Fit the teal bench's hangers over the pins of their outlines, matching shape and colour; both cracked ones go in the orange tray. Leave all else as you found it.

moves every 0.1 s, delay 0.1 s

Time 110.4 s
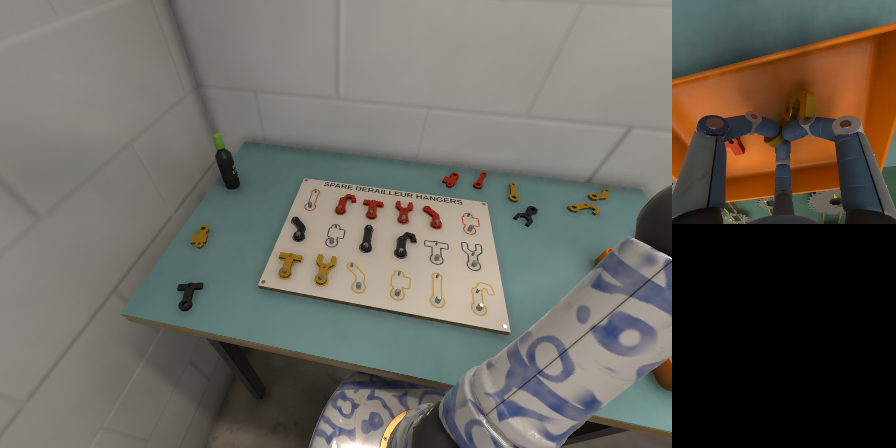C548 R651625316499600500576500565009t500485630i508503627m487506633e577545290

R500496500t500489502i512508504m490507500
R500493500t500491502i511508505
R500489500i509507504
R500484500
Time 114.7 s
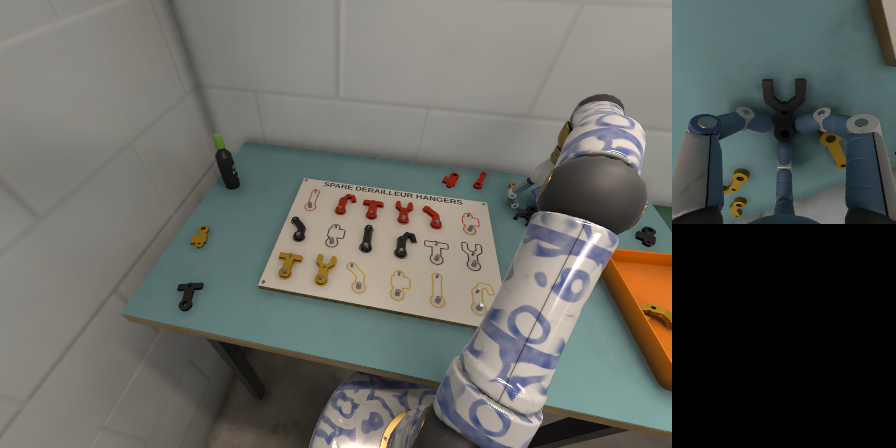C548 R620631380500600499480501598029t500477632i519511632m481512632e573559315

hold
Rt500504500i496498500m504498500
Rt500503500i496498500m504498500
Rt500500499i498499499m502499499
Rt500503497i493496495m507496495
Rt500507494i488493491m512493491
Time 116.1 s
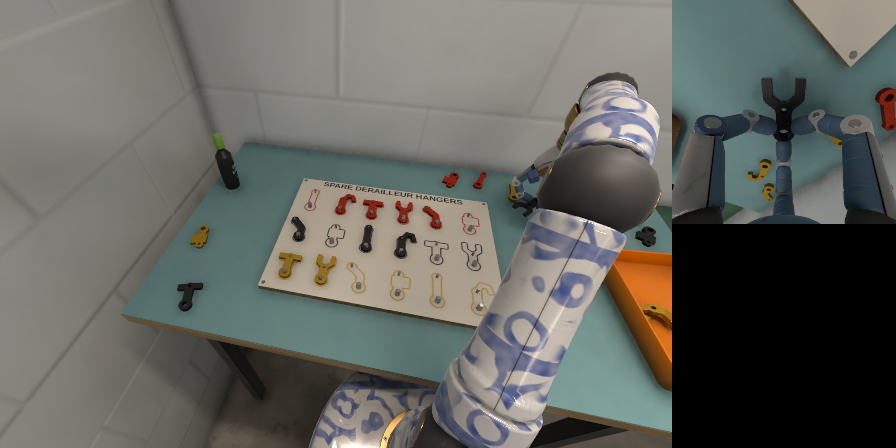C548 R614619375501600500511500599018t500483631i515508631m486508631e566551309

R466494470500552500500i488493491
R465498471499552500500i488493492
R466499471499551501500
R466499470500552501500
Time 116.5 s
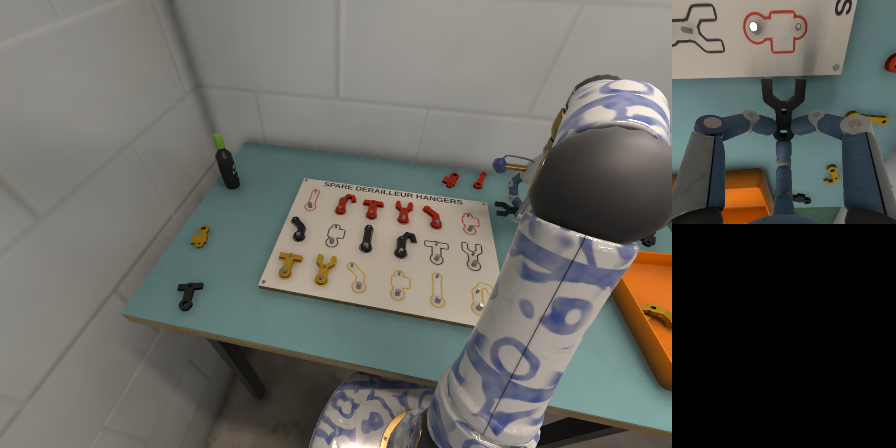C548 R599616363501600500574499567018t500483631i515508631m486508631e553540297

R465499470500552501500
R465500470499552501500
R466502471499551501500
R467505472499549500500
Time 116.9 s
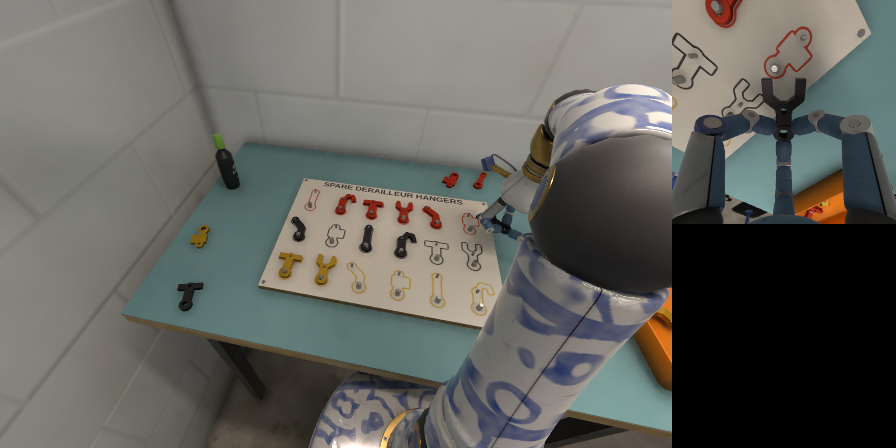C548 R585617350500600500600500499018t500483631i515508631m486508631e545533283

R470507475499545500500
R478510482499534501500
R487512489500521501500
R494510495500510500500
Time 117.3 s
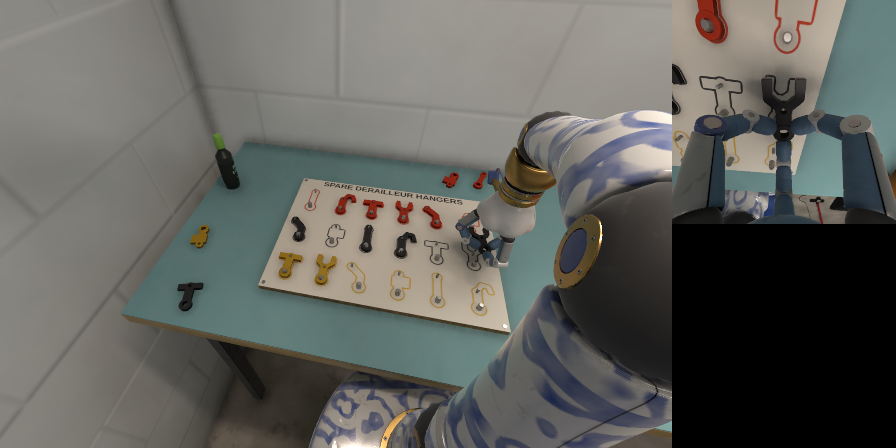C548 R573620340500600500581500441017t500483631i515508631m486508631e542531270

R498505498
R500502500
hold
hold
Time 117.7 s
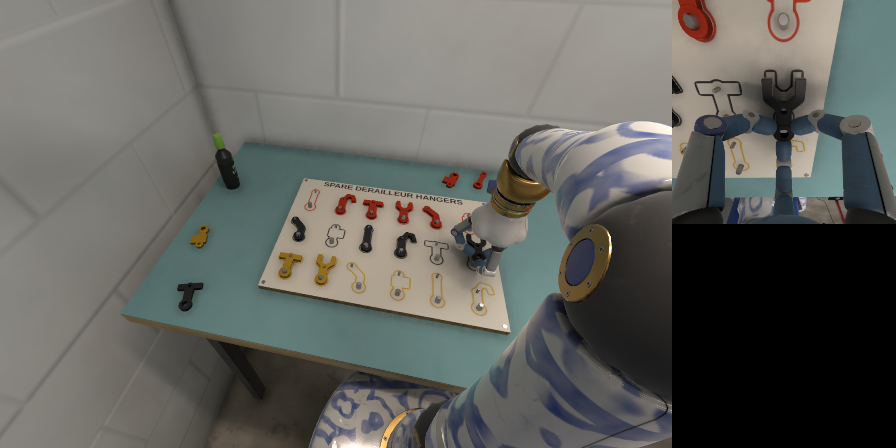C548 R571623338500600500575500434017t500483631i515508631m486508631e542531269

R500500500
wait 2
R500502500
R500505499i488492491
R500508500
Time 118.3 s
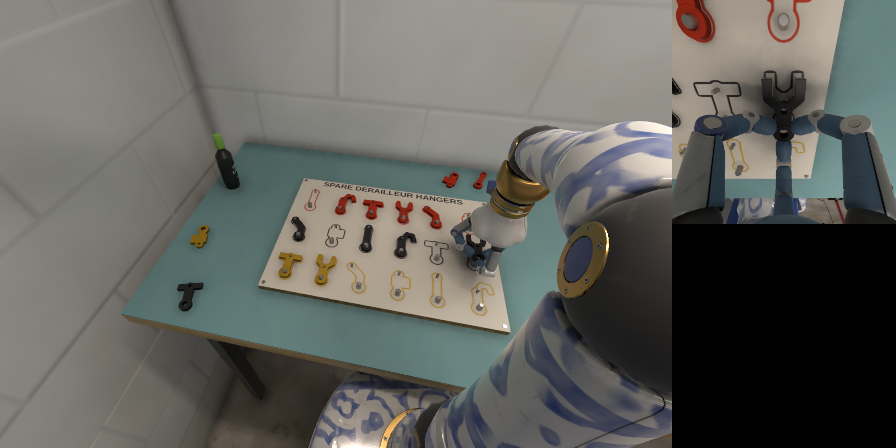C548 R571623339500600500575500434017t500483631i515508631m486508631e542531269

R500508500
R500509500
R500508499
R500506500
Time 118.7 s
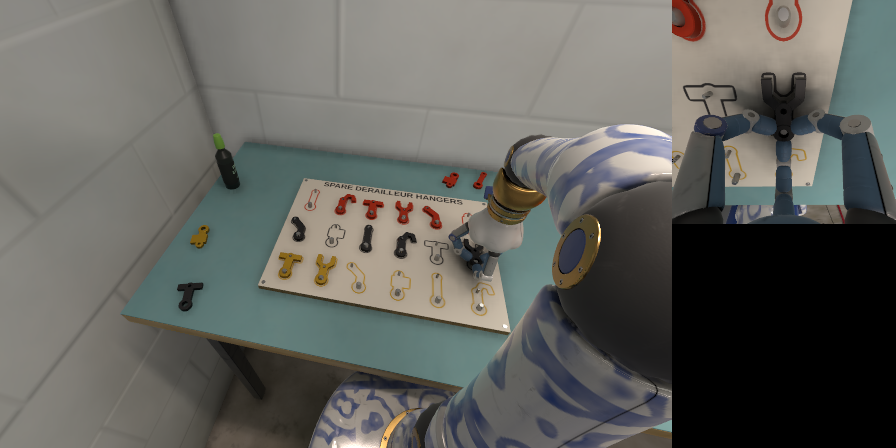C548 R571627338500600500575500434017t500483631i515508631m486508631e542531271

R500502500
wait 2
R500499500t500504498i494496496m506496497
Rt500500499i499500500m501500500
R500499500t500499500i501500500m499500500
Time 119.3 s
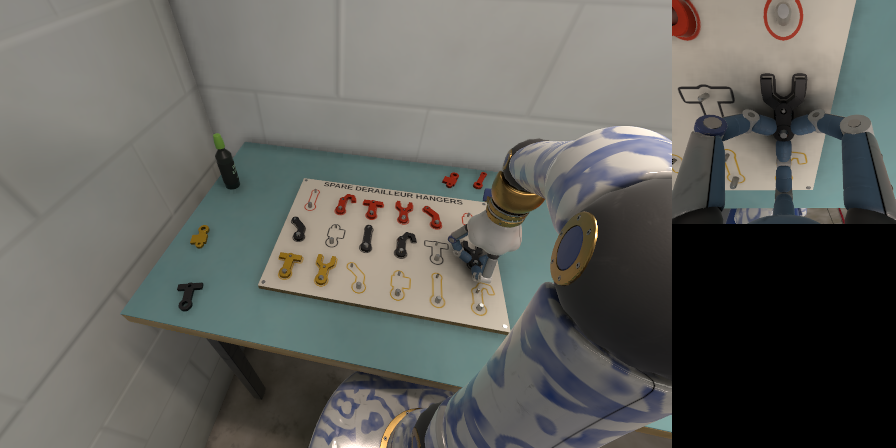C548 R571628338500600500575500434018t500483631i515508631m486508631e542531271

R500497500t500498500i501501500m499501500
R500491500t500498500i502501499m498501499
R501484502500498500500t500497500i502501500m498502500
R505479513500490500500t500497500i503502500m497502500
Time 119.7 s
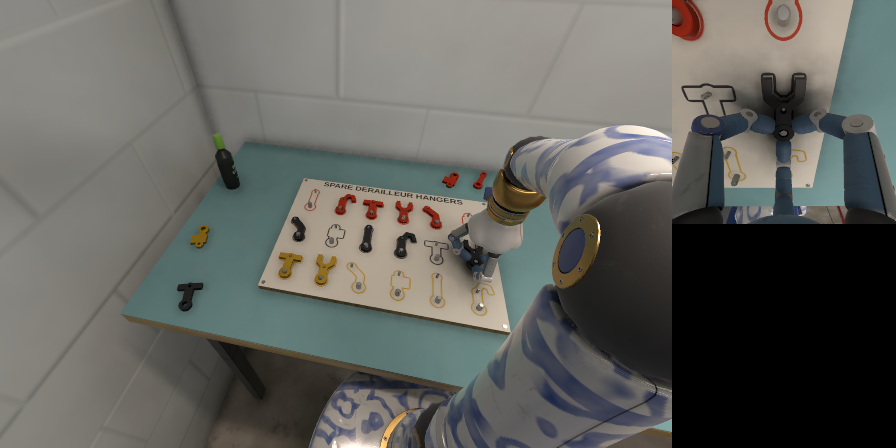C548 R571626338500600500575500434022t500480631i517509632m484508632e542531270

R510477527500479500500t500498500
R516482546499466500500t500499501m497502501
R521489560500455500500t500499501i501501501
R524497568500450500500e517522563
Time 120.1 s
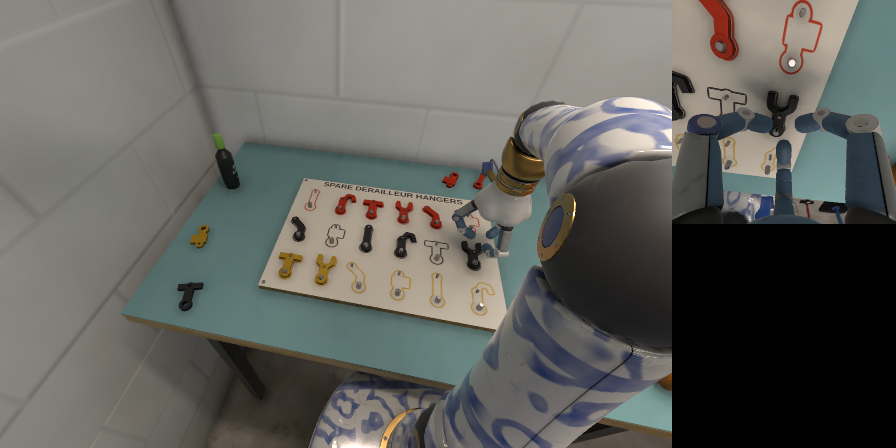C548 R575617349500600500591500458028t500478632i519511632m482510632e543532279

R525500569500448500500
R526502569501447500500
R524503569501447501500
R523507564501451500500
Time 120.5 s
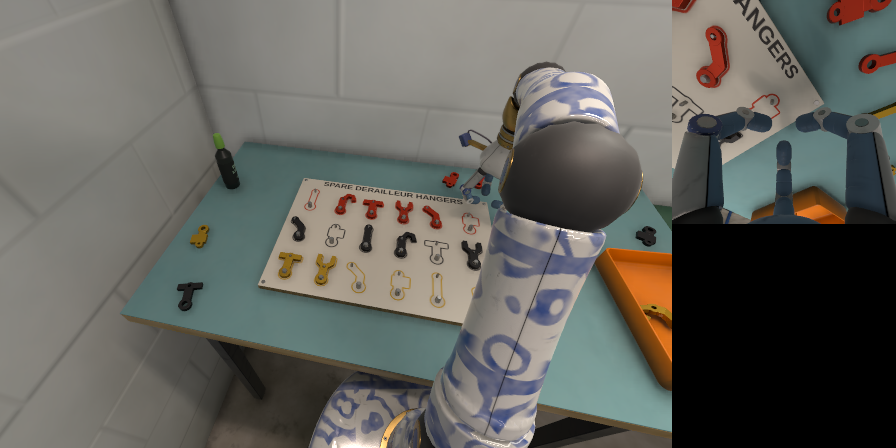C548 R585616377500600499596500529030t500477632i520511632m480511632e551544305

R522511559502455500500
R516516543502467500500
R509518525501481500500
R503513511501492500500
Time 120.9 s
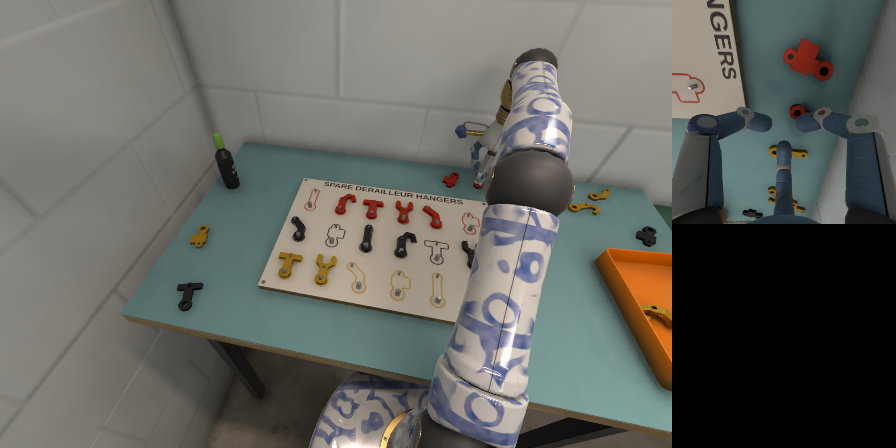C548 R593620400500600499561501579030t500477632i520511632m480511632e562566326

R502506504
hold
R500500500
hold
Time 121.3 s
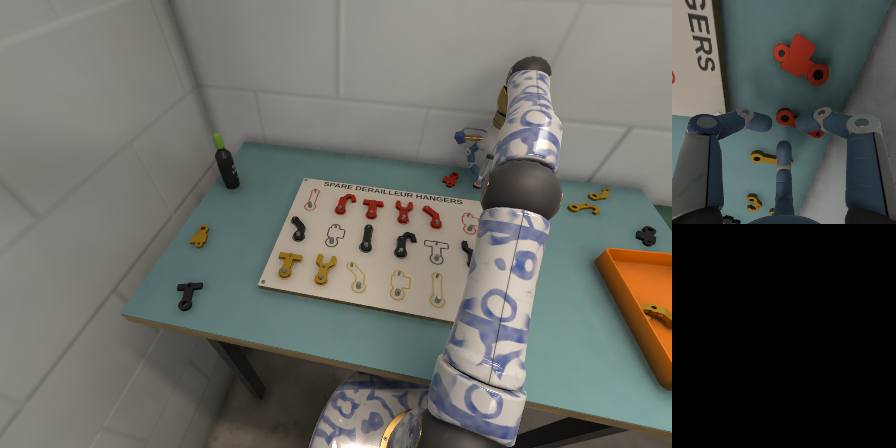C548 R594623403500600499555501583030t500477632i520511632m480511632e564571329

hold
R500505500
R500511500
R500514500
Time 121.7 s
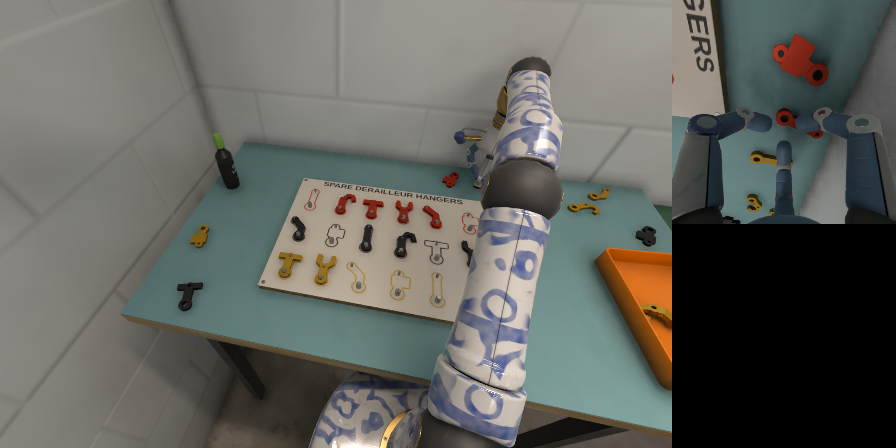C548 R594624403500600500555500583030t500477632i520511632m480511632e564570329

R500514500
R500512500
R500509500
hold
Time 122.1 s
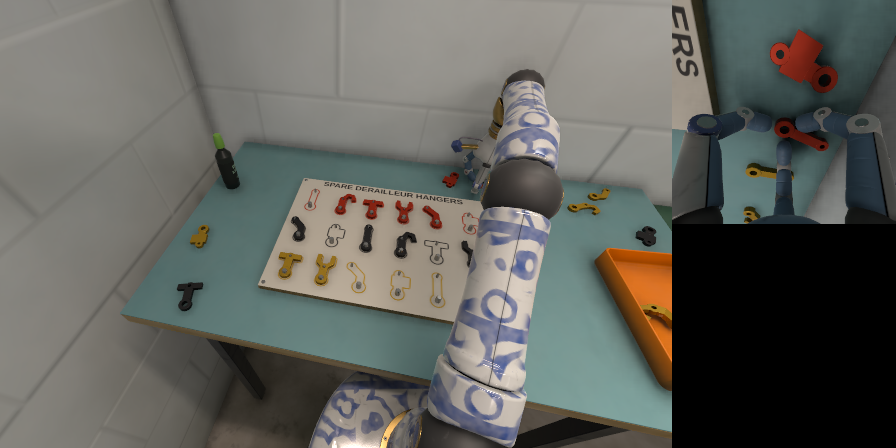C548 R594630403500600500555501583030t500477632i520511632m480511632e564570328

hold
Rt500503500i498499500m502499500
Rt500505500i496498500m504498500
Rt500505500
Rt500504500i496498500m504498500
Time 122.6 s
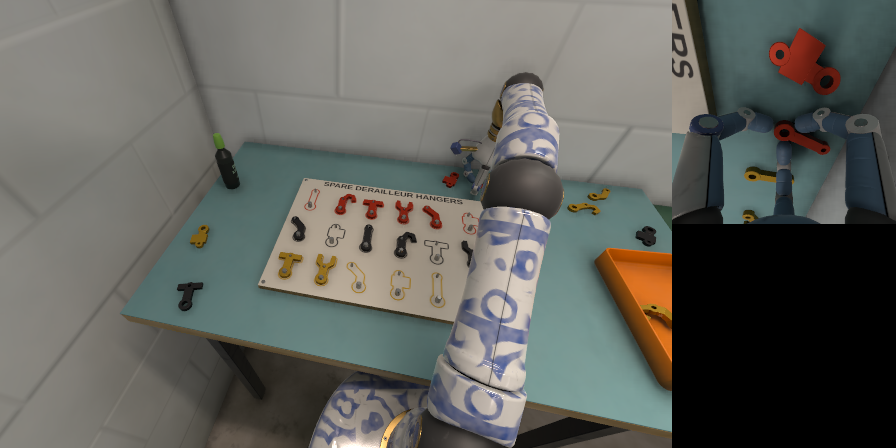C548 R594631403500600500555500583026t500479632i518511632m482511632e564570328

Rt500503500i496498500m504498500
Rt500500501i499499500m501499500
Rt500502498i496497497m504497497
Rt500506495i490494493m509494493
R500500499t500509493i486492490m513492490
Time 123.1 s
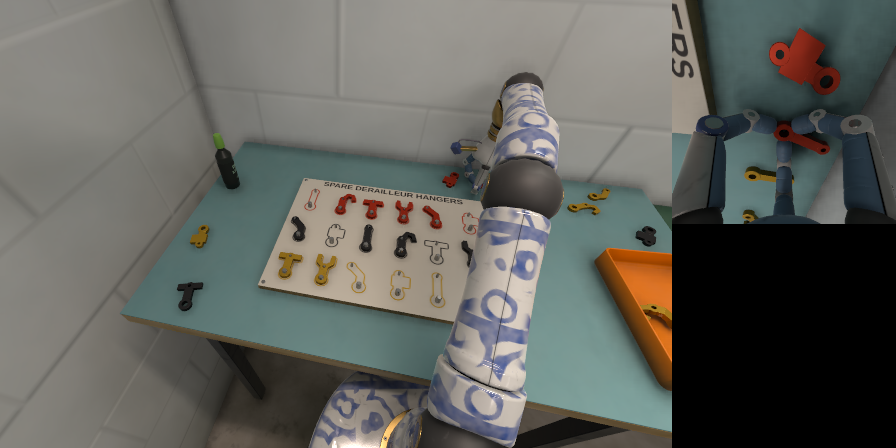C548 R594631403500600500555500583020t500482632i516509632m484509632e564570328

R500492499t500508495m513493492
R498482499500499499500i488494492
R487472498500498499500
R473467495500497500500
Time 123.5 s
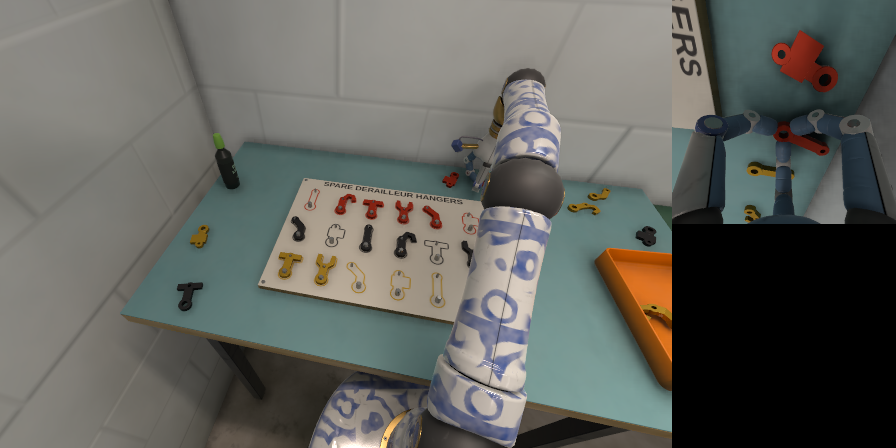C548 R594627403500600500555500583017t500483631i515508631m485508631e563569328

R455471491500496500500
R441481488500494500500
R431490487500493500500
R430496486500493501500
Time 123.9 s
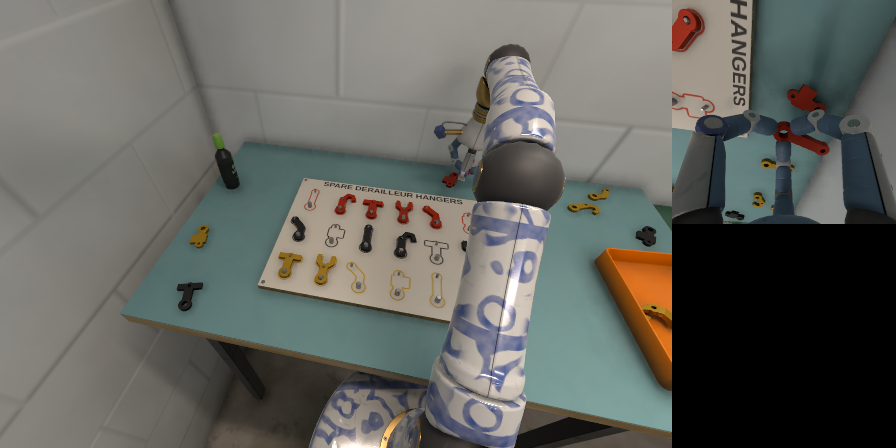C548 R577617400501600500550499587017t500483631i515508631m485508631e554558322

R430499486499493501500
R431500486499493500500
R430500486499493500500
R431499486500493501500
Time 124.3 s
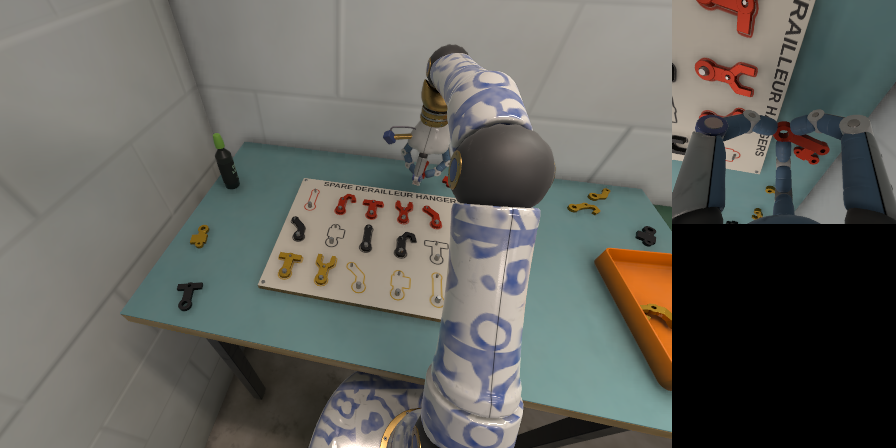C548 R548616394501600500541500591017t500483631i515508631m485508631e542548313

R432499485500493501500
R431500485500493501500
R430500486500493501500
R432501487499493500500
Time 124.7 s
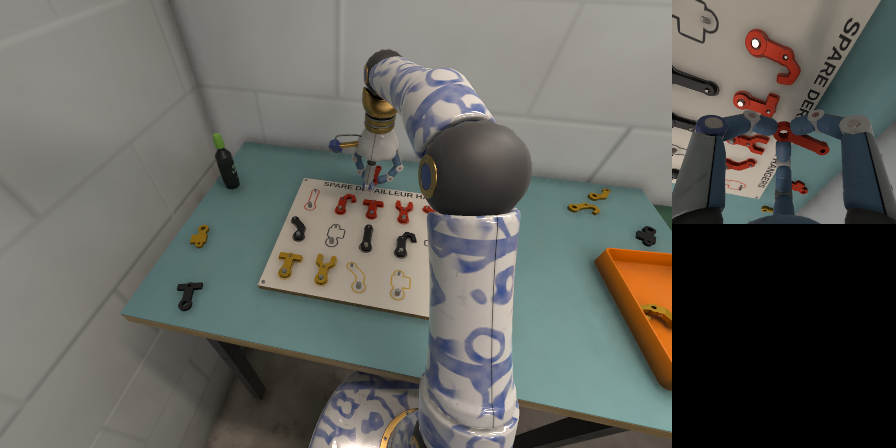C548 R519616388501600500531499595017t500483631i515508631m485508631e532545308

R436504487499494500500
R442508488500494501500
R459511491500496501500
R476514495500497501500
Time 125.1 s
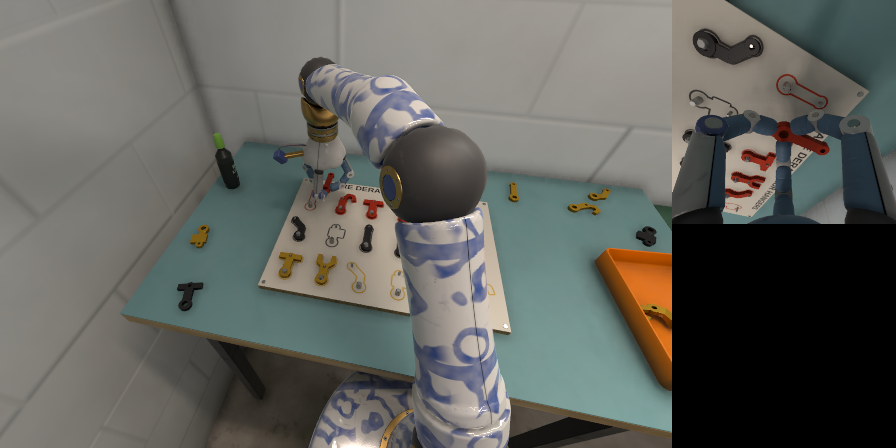C548 R493618383501600500522500597017t500483631i515508631m485508631e523546308

R489511498
R497506499m513494491
hold
hold
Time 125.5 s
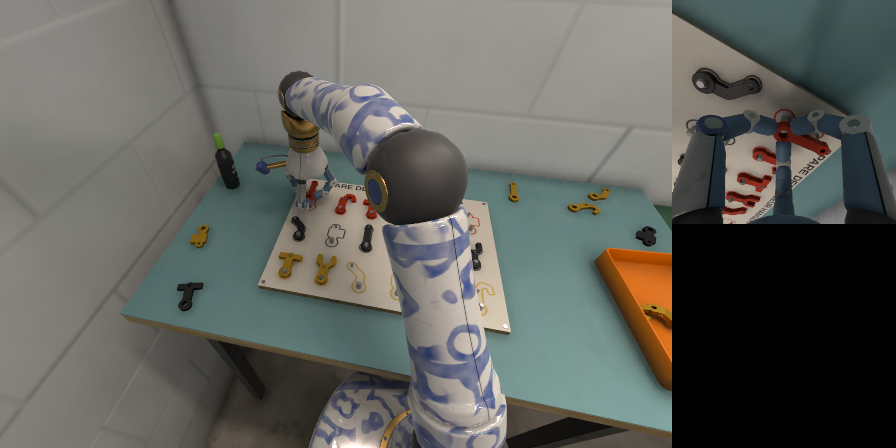C548 R486622381500600500520500598017t500483631i515508631m485508631e520547309

hold
hold
R500502501
R500505501500501500500
R500508500
